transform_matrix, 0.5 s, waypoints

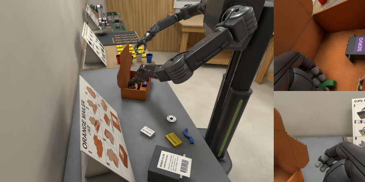R 496 -227 974, -3 71 -71, 100 4 0, 33, tips 12 17 105, 18 62 105, 3 62 105, -11 63 102, -24 65 92. L 511 29 816, -1 0 -100, -75 66 1, 11, tips 13 -27 104, 18 -50 105, 3 -50 105, -11 -47 102, -23 -50 92. Base. Camera 428 978 1463, 7 -82 -57, -100 -8 -1
right matrix: -0.032 0.999 -0.026 0.496 0.706 0.041 0.707 -0.227 0.708 0.004 -0.707 0.974; gripper: 0.033; thumb: 0.012 0.017 0.105; index: 0.018 0.062 0.105; middle: 0.003 0.062 0.105; ring: -0.011 0.063 0.102; little: -0.024 0.065 0.092
left matrix: -0.657 -0.754 -0.006 0.511 -0.754 0.657 0.001 0.029 0.003 0.005 -1.000 0.816; gripper: 0.011; thumb: 0.013 -0.027 0.104; index: 0.018 -0.050 0.105; middle: 0.003 -0.050 0.105; ring: -0.011 -0.047 0.102; little: -0.023 -0.050 0.092
base: 0.000 0.000 0.000

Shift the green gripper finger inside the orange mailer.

right matrix: -0.032 0.999 -0.026 0.496 0.707 0.041 0.706 -0.227 0.707 0.004 -0.707 0.974; thumb: 0.012 0.016 0.105
left gripper: 0.000; thumb: 0.013 -0.034 0.103; index: 0.018 -0.045 0.105; middle: 0.003 -0.046 0.105; ring: -0.011 -0.042 0.102; little: -0.023 -0.044 0.092
